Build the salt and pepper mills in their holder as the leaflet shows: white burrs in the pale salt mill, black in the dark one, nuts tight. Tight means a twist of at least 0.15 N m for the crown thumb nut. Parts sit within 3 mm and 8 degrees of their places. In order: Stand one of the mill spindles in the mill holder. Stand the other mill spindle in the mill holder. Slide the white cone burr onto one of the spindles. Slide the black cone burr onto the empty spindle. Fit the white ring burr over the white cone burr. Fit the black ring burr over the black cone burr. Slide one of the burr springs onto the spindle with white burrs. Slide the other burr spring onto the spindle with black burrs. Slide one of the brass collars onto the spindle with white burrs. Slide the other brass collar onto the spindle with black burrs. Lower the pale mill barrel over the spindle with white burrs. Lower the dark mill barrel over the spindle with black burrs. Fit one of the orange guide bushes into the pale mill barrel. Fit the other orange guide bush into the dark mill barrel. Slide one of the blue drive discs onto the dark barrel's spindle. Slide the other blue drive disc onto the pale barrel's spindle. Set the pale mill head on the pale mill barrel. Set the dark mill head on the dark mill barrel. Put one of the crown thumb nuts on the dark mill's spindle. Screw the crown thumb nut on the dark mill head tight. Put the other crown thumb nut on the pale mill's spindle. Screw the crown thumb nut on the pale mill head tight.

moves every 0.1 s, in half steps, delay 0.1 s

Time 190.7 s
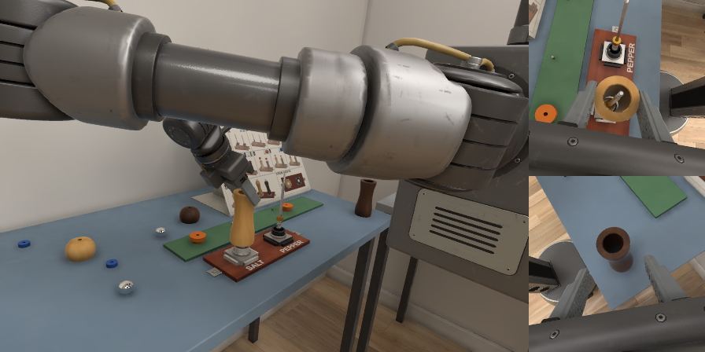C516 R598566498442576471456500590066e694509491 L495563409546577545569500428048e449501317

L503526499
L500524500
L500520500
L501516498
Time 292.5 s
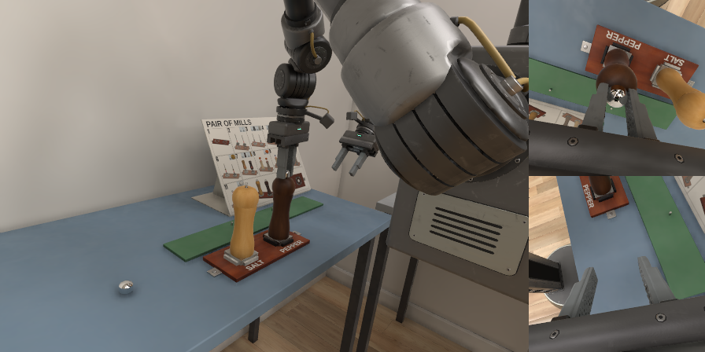C516 R562561478452576457434500575051e658493509 L516555432500600500443500418022e501446382

L500500500500518500500
L500500500500532500500
L500500500500526500500
hold
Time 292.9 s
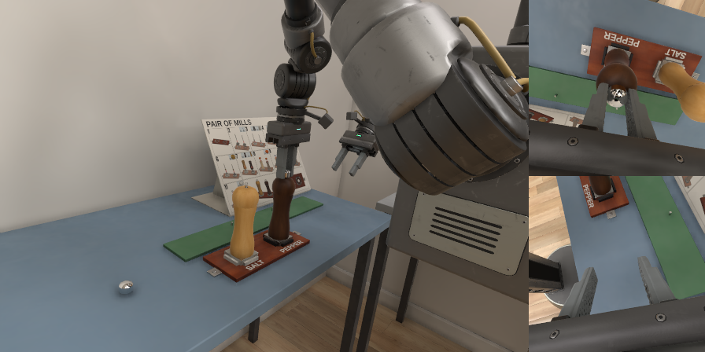C516 R562561478452576457434500575051e658493509 L516555433500600500432500427022e502446382

hold
L499500497500502500515
L499500497500502500514
hold
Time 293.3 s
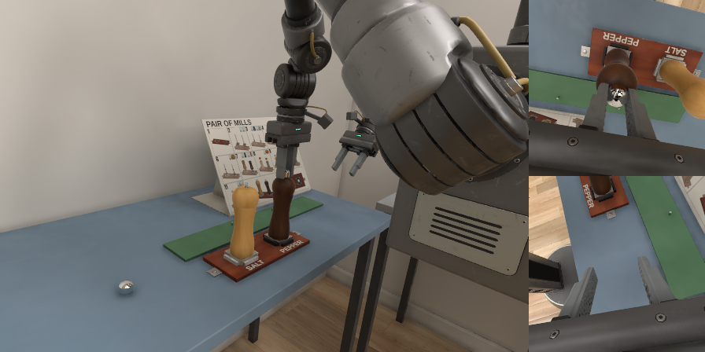C516 R562561478452576457434500575051e658493509 L516555432500600500431500428033e502446382

hold
L500500500500494500500
L500500500500460500500
L500500500500420500500
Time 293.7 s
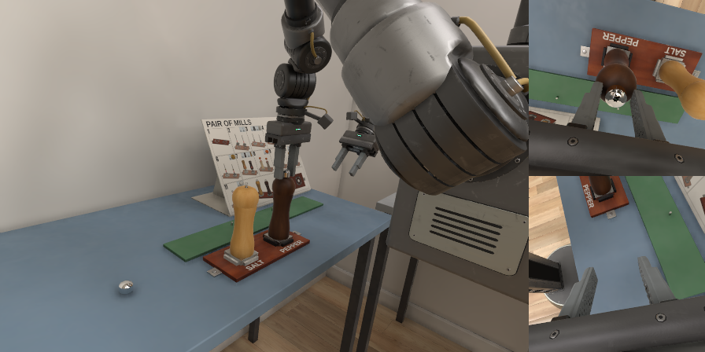C516 R562561478452576457434500575051e658493509 L516555432500600500439500421036e501446382

L500500500500400500500e484510501
L500500500500396500500
L500500500500396500500
L500500500500396500500
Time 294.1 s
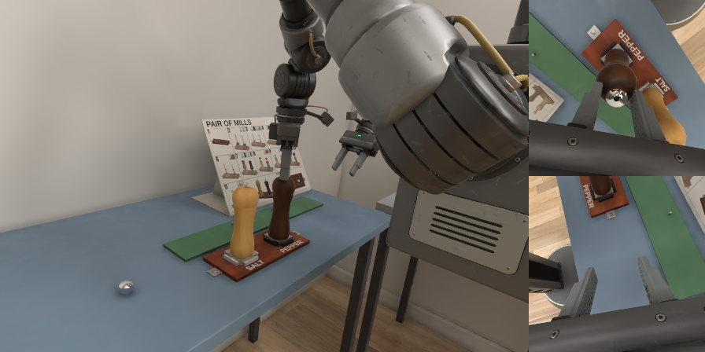C516 R562561478452576457434500575051e657493509 L516555432500600500507500400036e497449382

L500500500500396500500
L500500500500396500500e486512500
L500500500500396500500
L501498498500396500500
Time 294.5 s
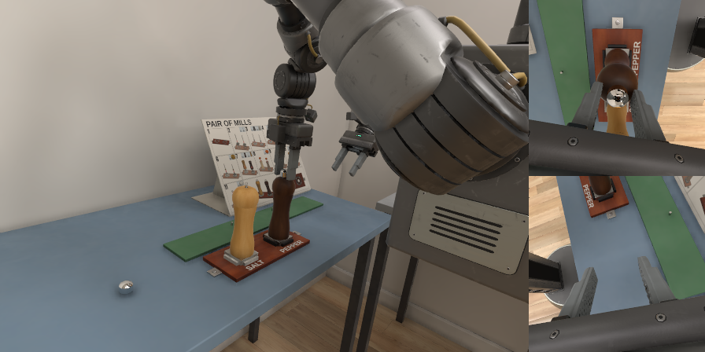C516 R562561478452576457434500575051e657493509 L515555433500600500572500431036e494452382

L501500498500396500500
L500500500500396500500e487514501
L500500500500398500500
L498500499500396500500
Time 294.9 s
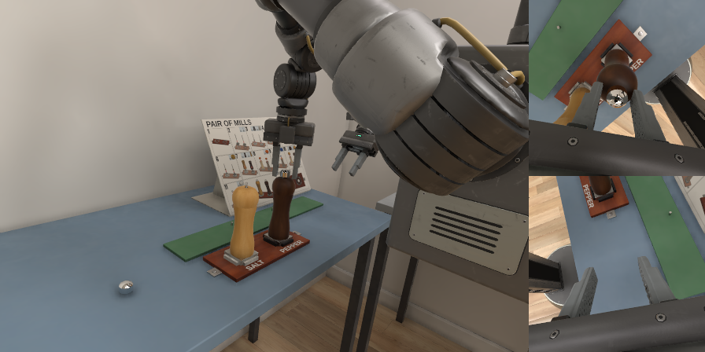C516 R562561478452576457434500575051e658493509 L515555433500600500600500498036e491455382

L501500498500396500500
L500500500500402500500e491512503
L500500500500438500500
L500500500498476499500
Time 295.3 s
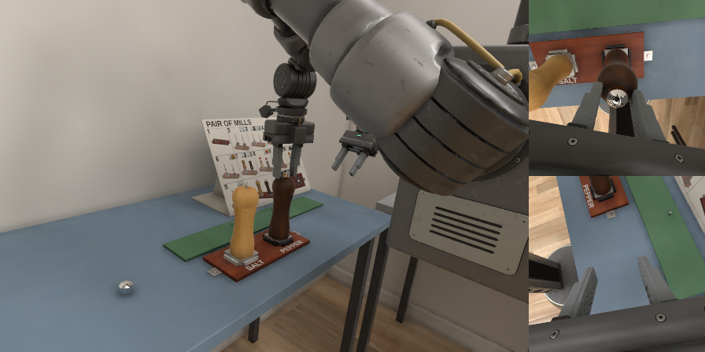C516 R562561478452576457434500575051e658493509 L515555432500600501582500558036e488458383

hold
L500500500500500500500
hold
hold
L501476498500500500504
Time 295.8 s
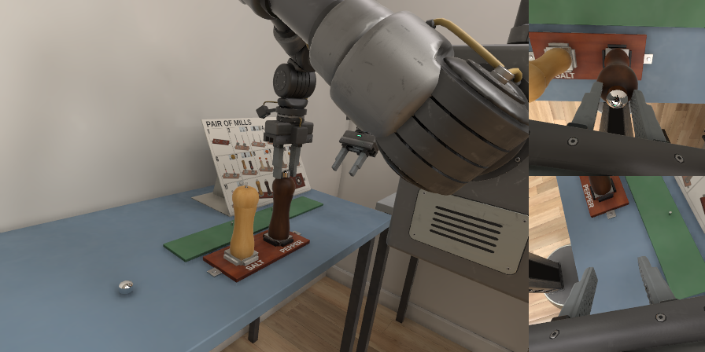C516 R562561478452576457434500575051e657493509 L515555432500600500581500559036e488458383

L498454499500498500500
L487440491500488500500
L471444482500476500500
L450460468500466500500
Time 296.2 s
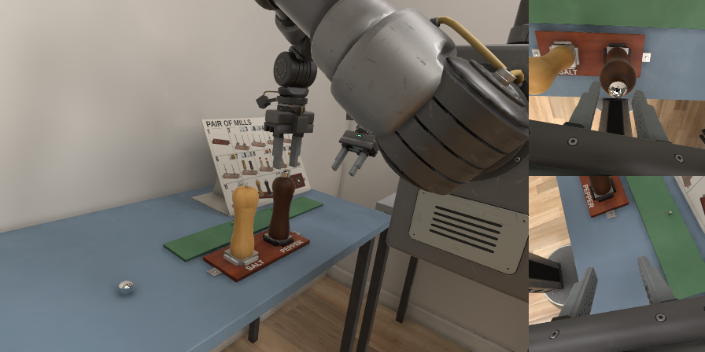C516 R562561478452576457434500575051e657493509 L514546431500600500577500564040e488452377

L434478459500462500500
L420500450500460500500e455502442
L415514446500460500500e452510440
L413526443497460501500e446520441
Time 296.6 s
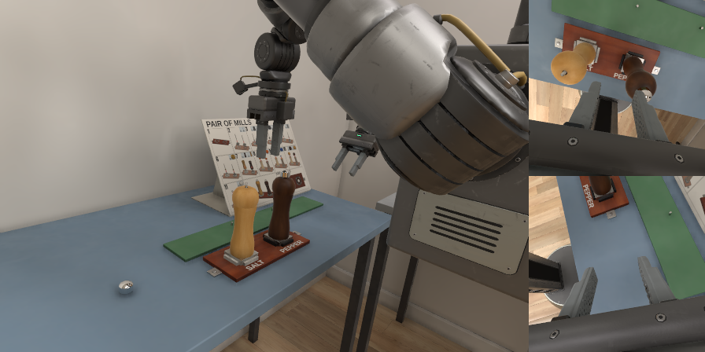C516 R562561478452576457434500575051e658493509 L500543423500600501557500582040e478452365

L414536441497462501500e447528444
L414546441500462500500e448534442
L419552441500462500500
L423554439500462500500
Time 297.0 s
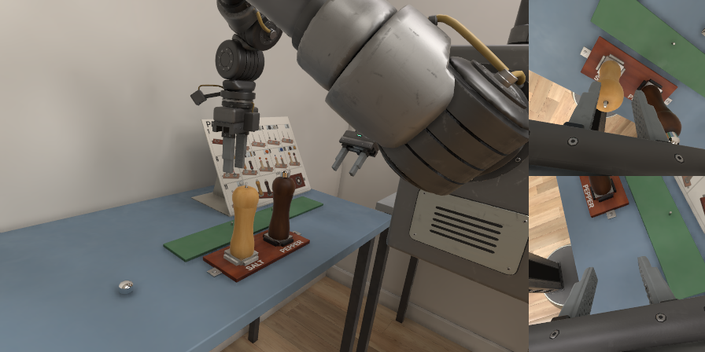C516 R562561478452576457434500575051e658493509 L482551411500600500532500595040e467459353

L427558437499464502500
L428562438499464502500
L431566438500462500500e456564440
L434566437500462500500e458568437
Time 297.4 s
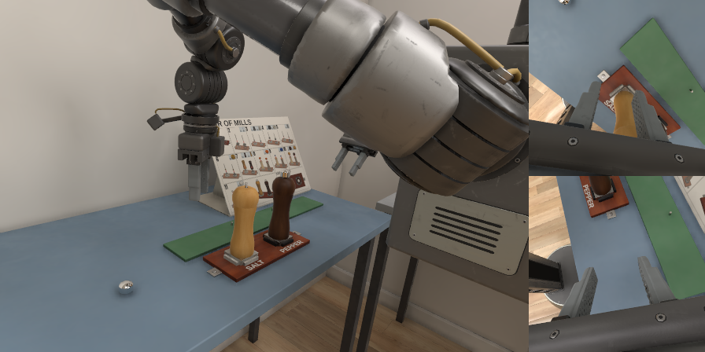C516 R562561478452576457434500575051e658493509 L467563398500600500506500600040e458470341

L435568436500460500500e468560441
L437564437501462503500e475554444
L440564439501462503500e477564442
L448558445500462500500e481562446
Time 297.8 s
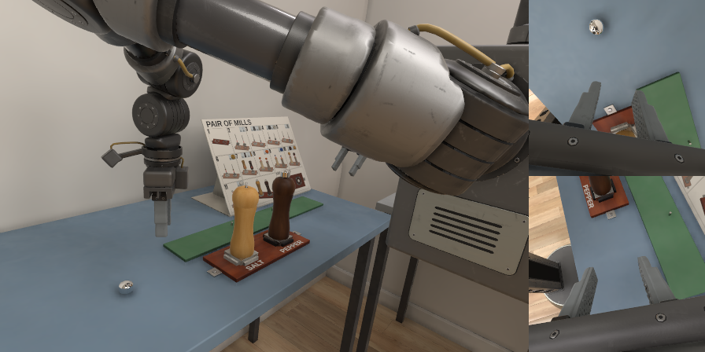C516 R562561478452576457434500575051e658493509 L454577385500600500478500598040e452483328

L453552448500462500500
L462540459499468502500
L473528472499474502500
L487516484500480500500
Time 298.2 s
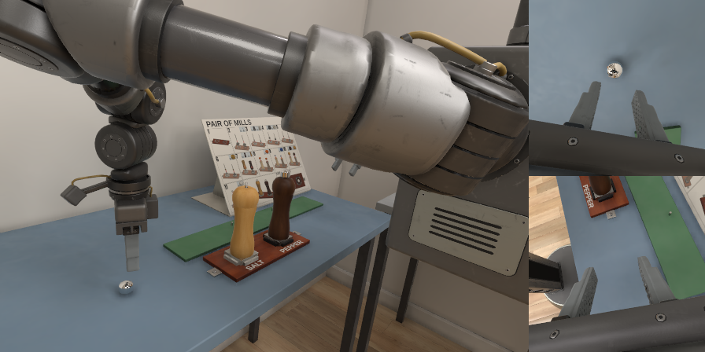C516 R562561478452576457434500575051e658493509 L444587375500600500455500589040e450491321

L495506494500488500500
hold
L498500499500498500500
hold
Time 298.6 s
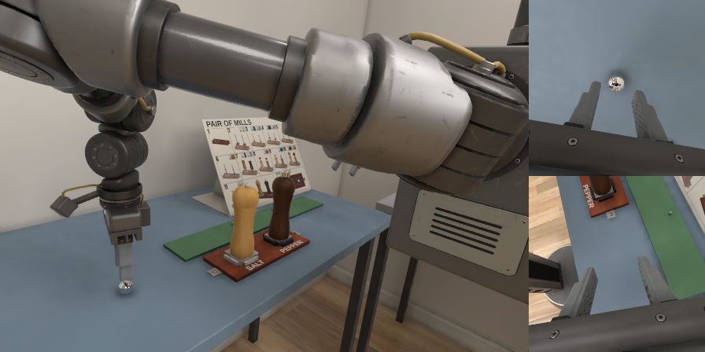C516 R562561478452576457434500575051e658493509 L443588374500600500448500586040e450492320

hold
hold
L503516502
L503532502
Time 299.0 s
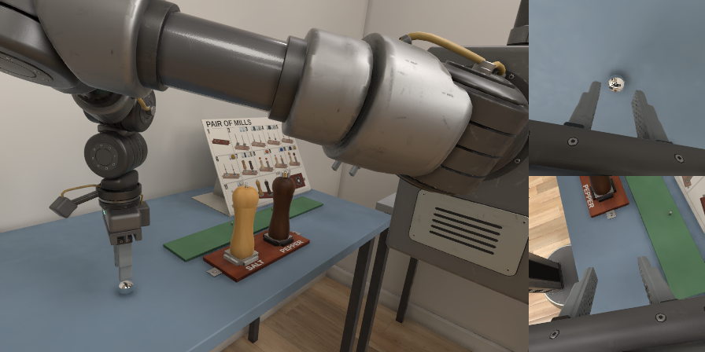C516 R562561478452576457434500575051e658493509 L443589374500600500448500585040e450493320

L504540501
L502538501e494538501
L502530501
L500522500
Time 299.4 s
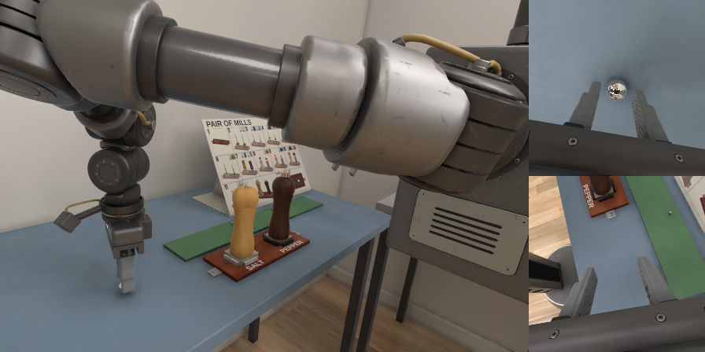C516 R562561478452576457434500575051e657493509 L444597374500600500448501585040e449499321

L500510500
hold
hold
hold
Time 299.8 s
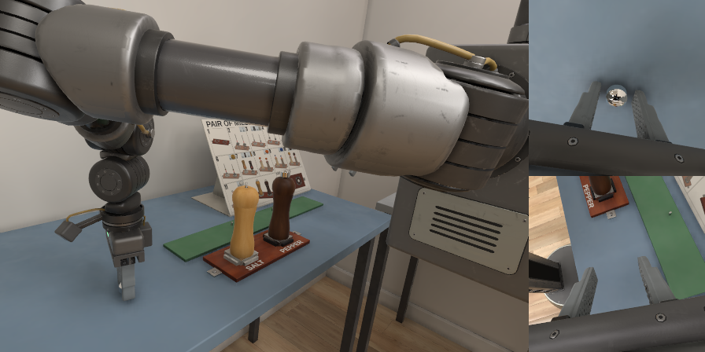C516 R562561478452576457434500575051e657493509 L444599374500600500448500585040e449500321

hold
L500500500502500501460
hold
hold
hold
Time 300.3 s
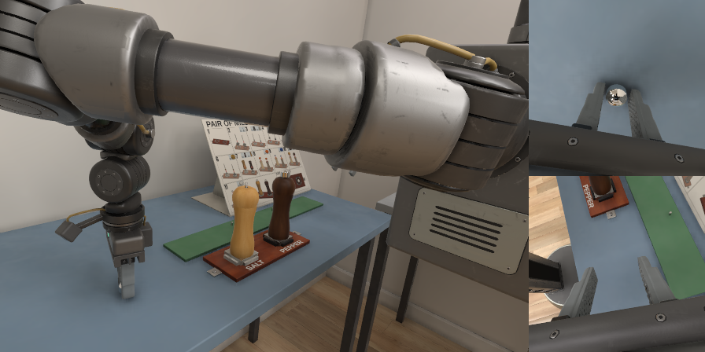C516 R562561478452576457434500575051e657493509 L444599374500600500448499585023e449500321

hold
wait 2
L500478500500498500500
L503454502500496500500
L515428513500488500500
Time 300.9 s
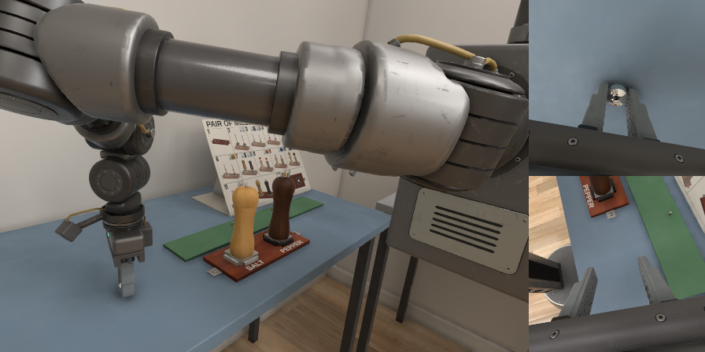C516 R562561478452576457434500575051e657493509 L444596375500600501447499585023e449498320

L529414528500478500500
L543412540498474499500e508446530
L550416547498472499500e514434544
L554420552498472499500e517430549
